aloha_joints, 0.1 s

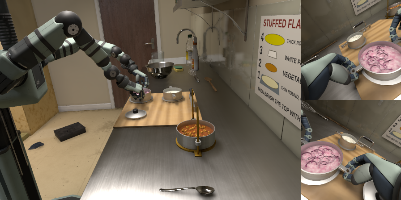R joints 125 -3 36 99 31 15 36, 569 2 53, 11 36 -92, 95 -31 -1, 10, tips 13 27 104, 20 50 105, 5 50 104, -8 34 54. L joints 106 39 55 80 24 -14 -48, 620 165 52, -11 -36 -93, -95 30 0, 11, tips 13 -27 104, 20 -50 105, 5 -51 104, -8 -34 53. Torso joints 761. Base. Camera 442 -1034 418, 17 92 -35, 97 -21 -9
[1.856, 0.684, 0.957, 1.398, 0.411, -0.252, -0.832, 0.13, 0.013, -0.027, 0.104, 0.020, -0.050, 0.105, 0.005, -0.051, 0.104, -0.008, -0.034, 0.053, 2.189, -0.057, 0.625, 1.733, 0.541, 0.257, 0.620, 0.13, 0.013, 0.027, 0.104, 0.020, 0.050, 0.105, 0.005, 0.050, 0.104, -0.008, 0.034, 0.054, 0.761, 0.000, 0.000, 0.000]

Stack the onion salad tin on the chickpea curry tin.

[1.866, 0.685, 0.958, 1.400, 0.418, -0.256, -0.828, 0.00, 0.015, -0.043, 0.098, 0.019, -0.042, 0.103, 0.005, -0.045, 0.102, -0.008, -0.034, 0.052, 2.199, -0.054, 0.628, 1.736, 0.543, 0.250, 0.620, 0.00, 0.014, 0.040, 0.100, 0.019, 0.044, 0.104, 0.005, 0.044, 0.103, -0.008, 0.034, 0.052, 0.761, 0.000, 0.000, 0.000]
